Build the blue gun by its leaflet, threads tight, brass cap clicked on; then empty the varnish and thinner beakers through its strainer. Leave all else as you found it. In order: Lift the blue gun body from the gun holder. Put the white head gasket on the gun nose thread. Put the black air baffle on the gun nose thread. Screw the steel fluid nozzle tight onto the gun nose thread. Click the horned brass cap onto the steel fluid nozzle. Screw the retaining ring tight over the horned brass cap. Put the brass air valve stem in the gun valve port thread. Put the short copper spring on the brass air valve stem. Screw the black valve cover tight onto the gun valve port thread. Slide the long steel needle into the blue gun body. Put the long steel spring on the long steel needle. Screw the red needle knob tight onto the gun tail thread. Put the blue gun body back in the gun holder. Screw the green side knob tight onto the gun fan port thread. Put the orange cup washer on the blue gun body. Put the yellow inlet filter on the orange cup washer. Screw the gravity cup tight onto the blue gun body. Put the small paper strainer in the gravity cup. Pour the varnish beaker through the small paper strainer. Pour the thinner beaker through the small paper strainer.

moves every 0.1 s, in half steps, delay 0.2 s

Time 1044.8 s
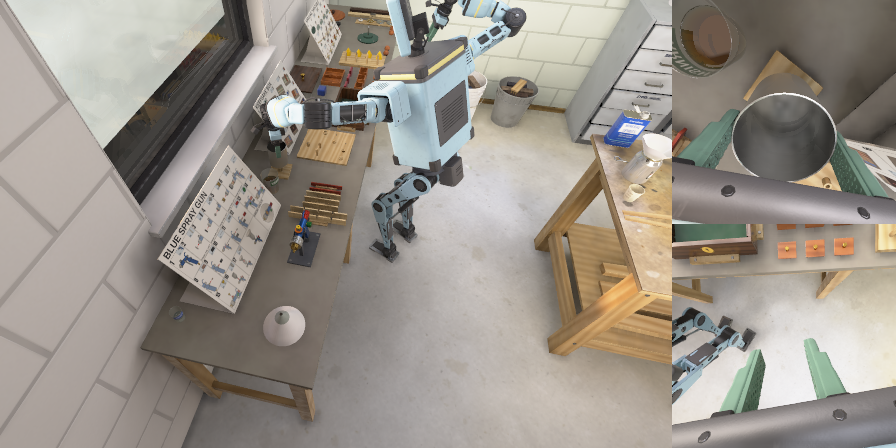C553 R622730731466594501503500600040e707694695 L435785576500600500474500597086e486699526

L502456499
L504456503
L518454518500504500500
L534452534500510500500
L552450552500514500500e511460512
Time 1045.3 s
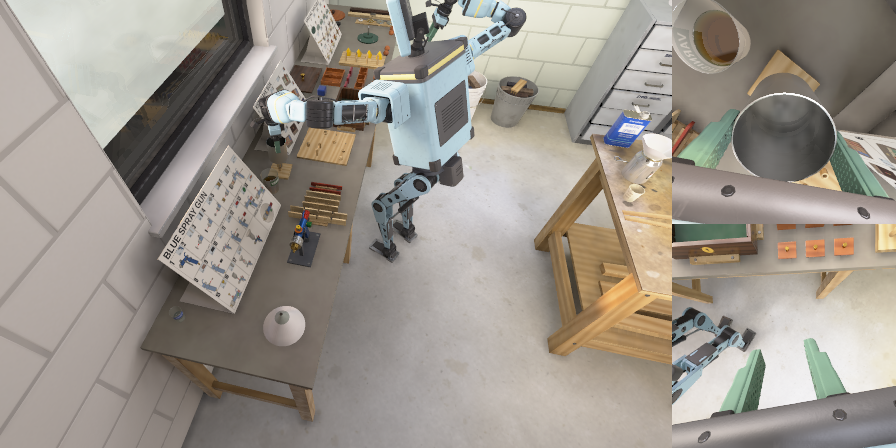C553 R622730731466594501503500600040e707694695 L436776577500600500474500597086e488695525

L565450565499516498500
L573450570499516498500
L574454572502516499500
L574458572502516499500
L574460572501516497500
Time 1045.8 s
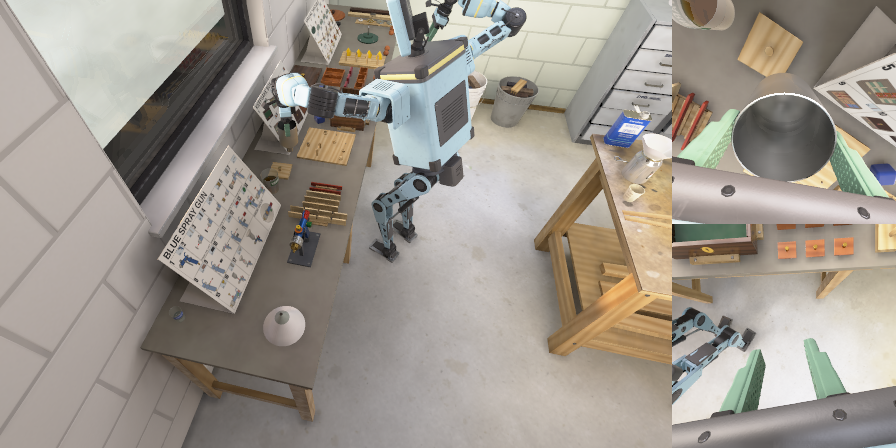C553 R622730731466594501503500600040e707693695 L452762593500600500488500599086e491684530

L574460572501516497500
L573460575502516499500
L574460577502516499500
L575460576502516499500e506466555
L575462576500516500500e493486551
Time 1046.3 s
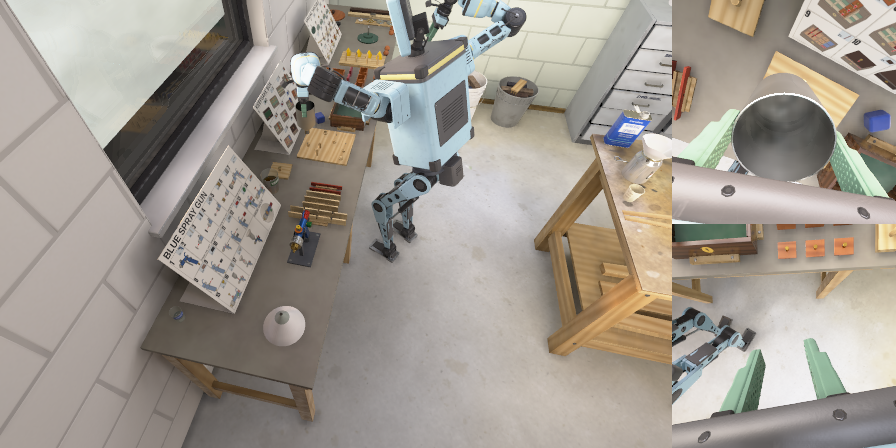C553 R621730731466594501503500600040e707693695 L472752612500600500503500600086e493672543

L574464572499518498500e478502550
L565466565501516497500e478506548
L554472555502512499500e480508544
L538482539502508499500e485508532
L524488524e491506518
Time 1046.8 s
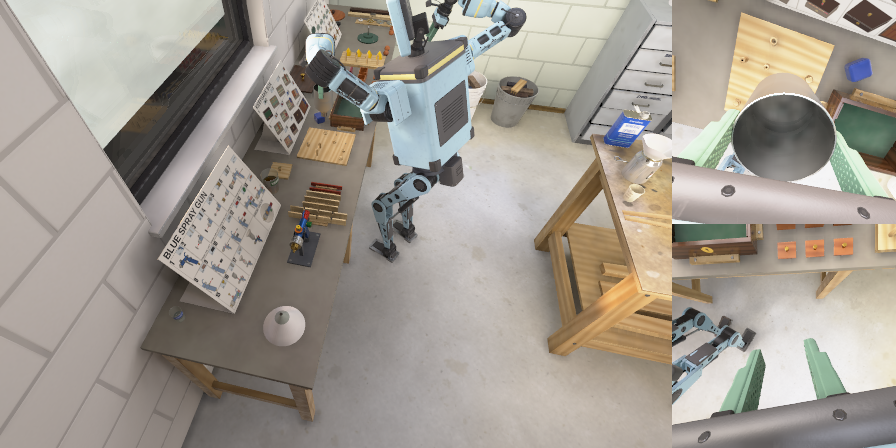C553 R621730731466594501503500600040e707694695 L492741632501600500519500598086e489671557

L510494511502502499500
hold
hold
hold
R500498500 L500498500
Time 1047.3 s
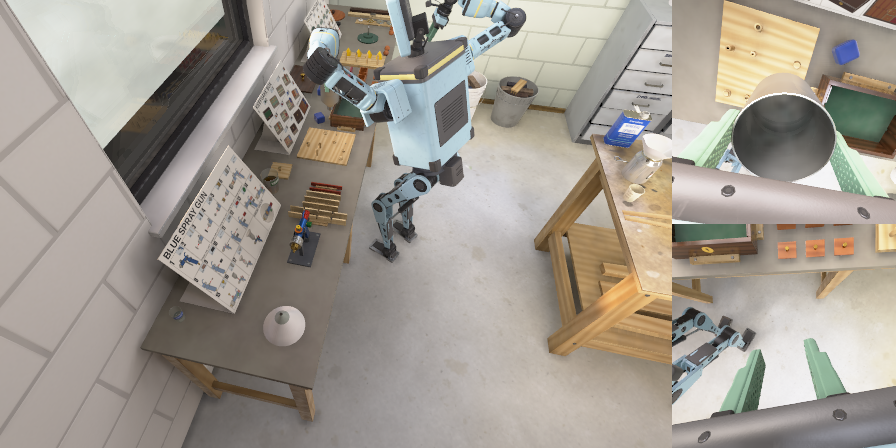C553 R621730731466594501503500600040e707694695 L495740635501600501521499598086e488672559

R502486499e501468484 L500484500e518470500
R504468498501500502500e500432470 L502464499501500502500e536436499
R504452498504500503500e501416472 L502446499502500504500e544418498
R503448496e501420481 L501444497e540422499
R500452500e500428491 L502448499500500500500e534432500
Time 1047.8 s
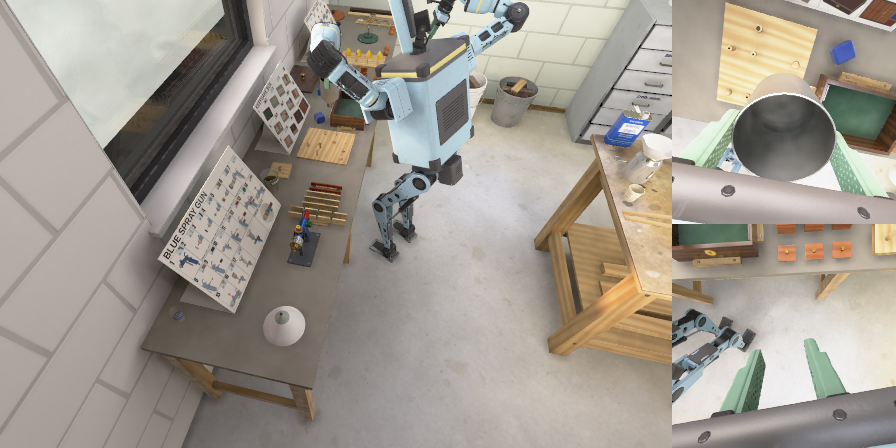C553 R622723731465594502503499600040e707682690 L495732635500600501521499598086e494660559

R498460501e500434500 L498460501e529442503
R496476502497500499500e501442511 L496480502499500498500e520452512
R496496505496500497500e496460513 L496500505e507476514
R497508504 L497508504499500498500
hold
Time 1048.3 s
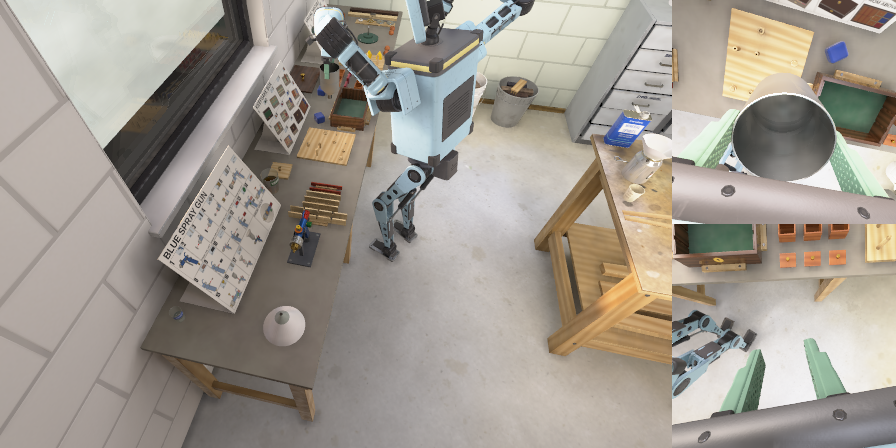C553 R622715731466594501503500600040e707665691 L495724636500600501521499598086e501646561

hold
hold
L502498499 B499501500
B494505500
B485512500
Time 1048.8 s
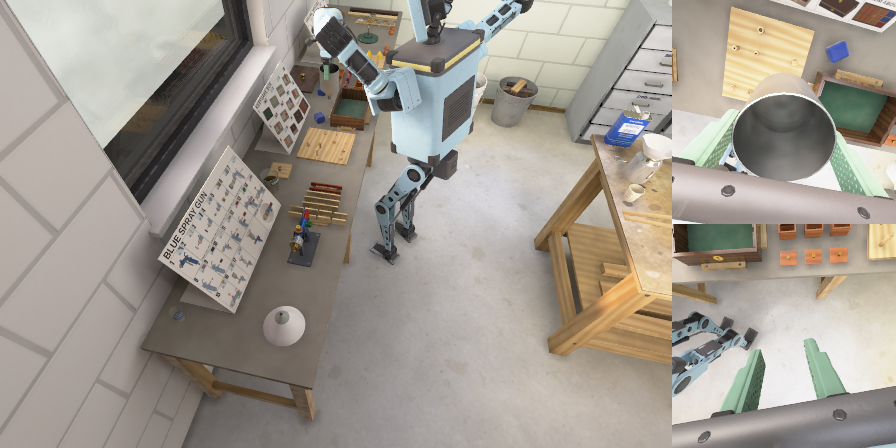C553 R622716731466594501503500600040e706665691 L495725635501600501521499598086e500647561

B475520500
B468526500
R502494490 B464529500
B464529500
B468526500
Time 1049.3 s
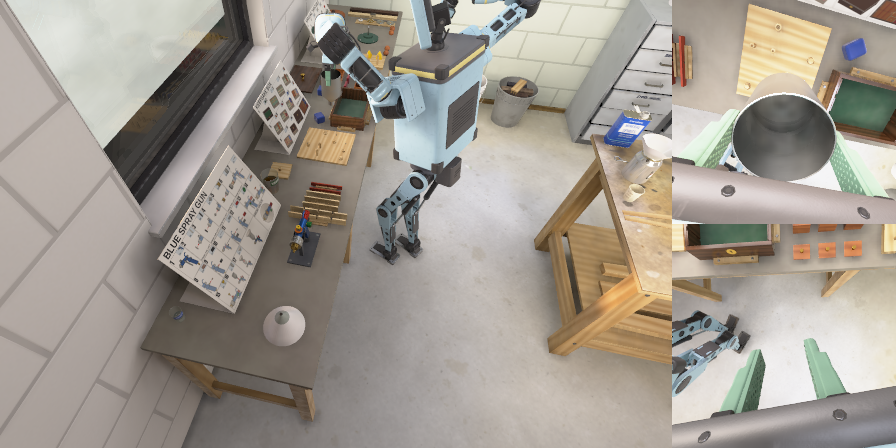C553 R624715713466594501503500600040e709665673 L498725618501600501521499598086e503647544

B475520500
B485512500
hold
B500501500
B499503500
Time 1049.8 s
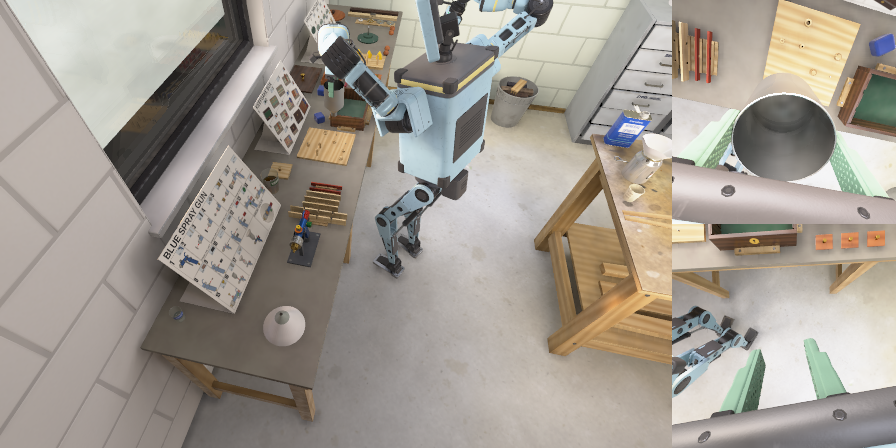C553 R627715698466594501503500600040e712665659 L500725602501600501521499598086e505647529

B497506500
B495509500
B493511500
B492514500
B491516500
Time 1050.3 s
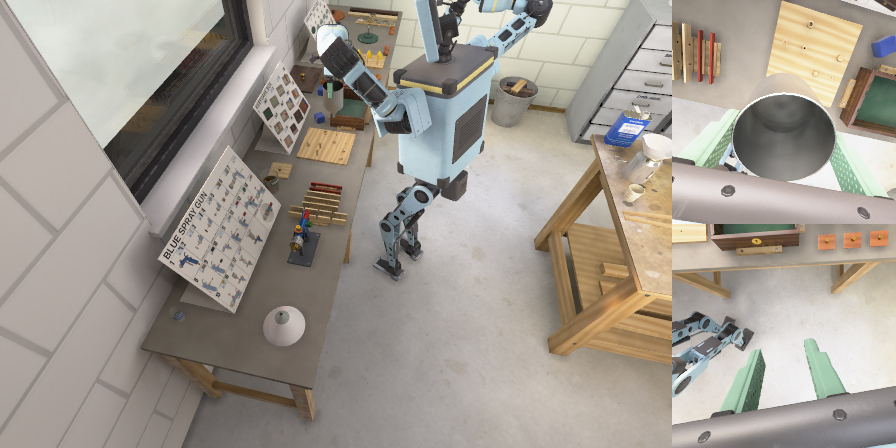C553 R625715694466594501503500600040e711665655 L499725599501600501521499598086e504647525

B490518500
B489520500
B488522499
B487523499
B486525499
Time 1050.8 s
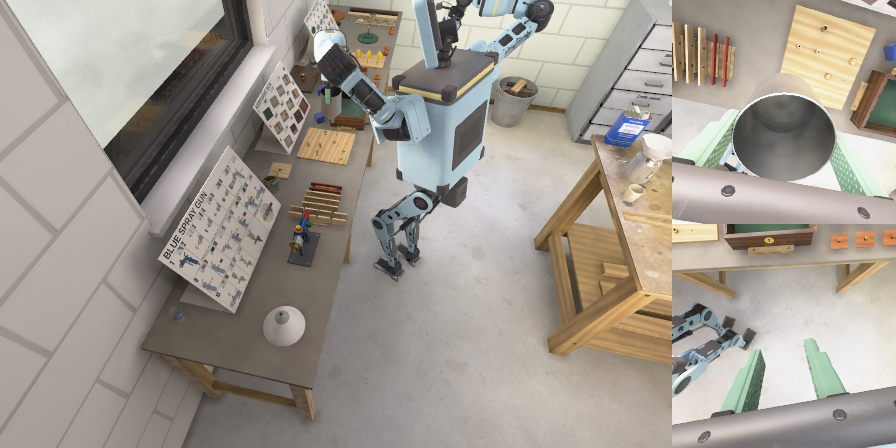C553 R623715684466594501503500600040e708665644 L497725588501600501521499598086e502647514

B485527500
B484529500
B483531500
B482533499
B482534499
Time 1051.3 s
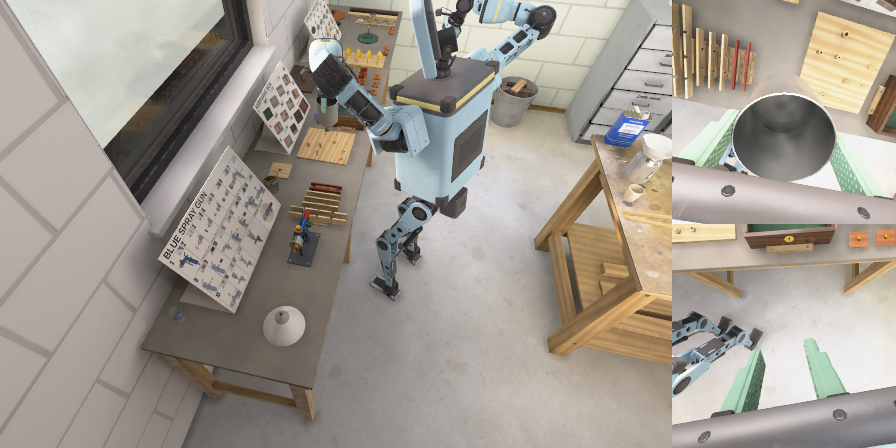C553 R619715665466594501503500600040e704665627 L492725570501600501521499598086e498647497

B481535499
B480535499
B480536499
B479538500
B479539500
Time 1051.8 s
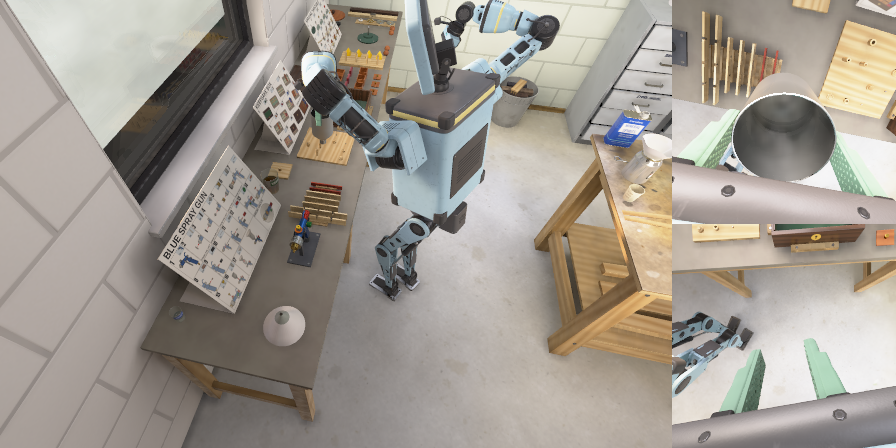C553 R615715646466594501504500600040e699665605 L488725551501600501522499598086e492647476

B479539499
B478540499
B477540499
B478540499
B478540499
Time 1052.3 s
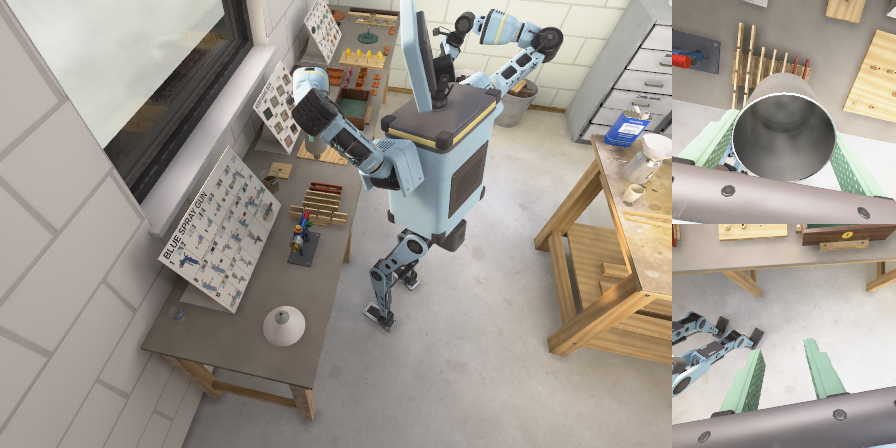C553 R609715622466594501504500600040e694665581 L482725527501600501522499598086e487647452

B478540500
B478540500
B478539499
B479539499
B479538499
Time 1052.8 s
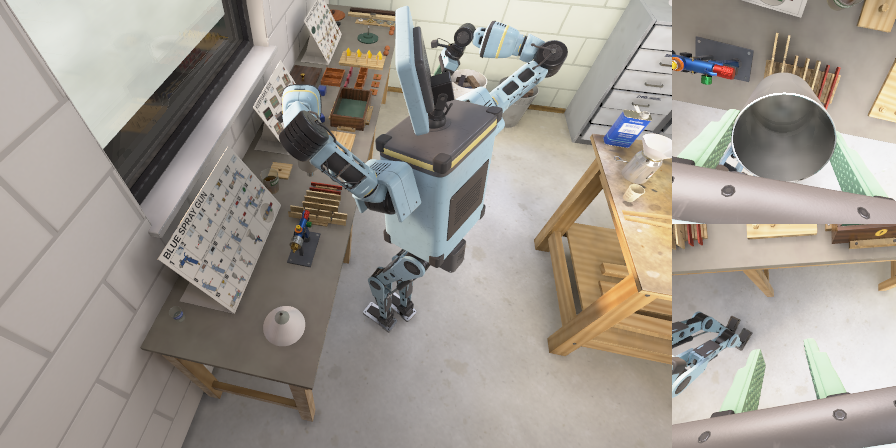C553 R603715595466594501504500600040e688665556 L476725501501600501522499598086e481647428

B479538499
B480537499
B481536500
B481534500
B482532499
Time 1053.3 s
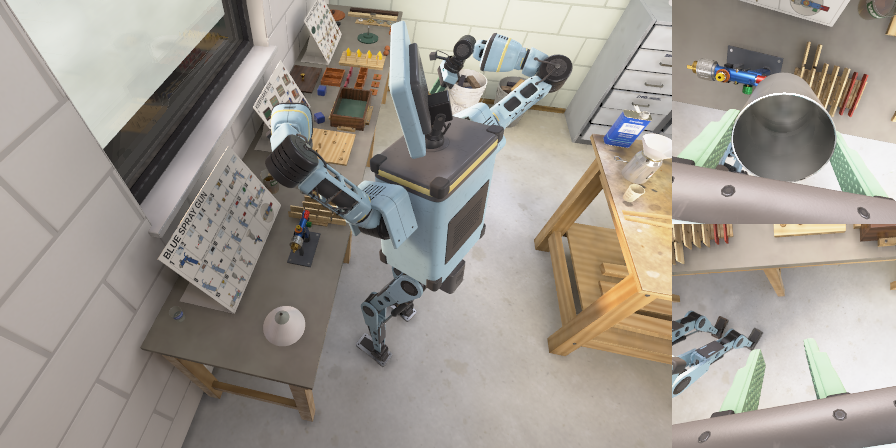C553 R598715574466594501504500600040e683665533 L471725481501600501522499597086e475647406

B483531499
B483530499
B484529500
B485527500
B486525500
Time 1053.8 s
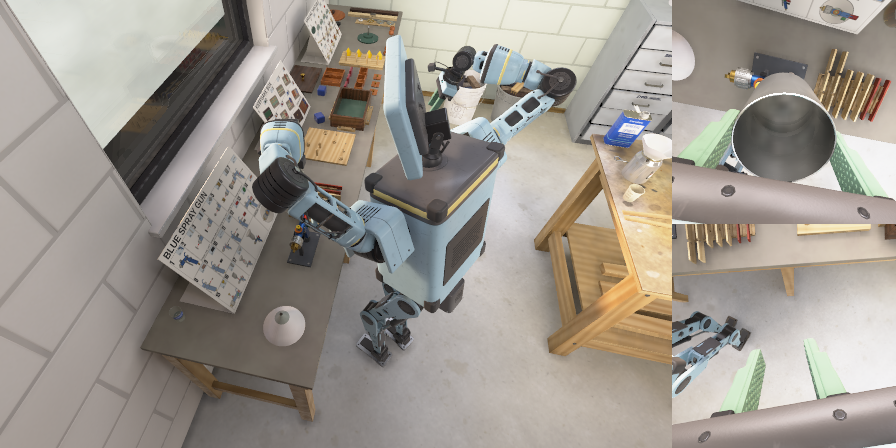C553 R594715556466594501505500600040e678665514 L466725462501600501523499597086e470647388

B488523499
B489521499
B490519500
B491516500
B492514500
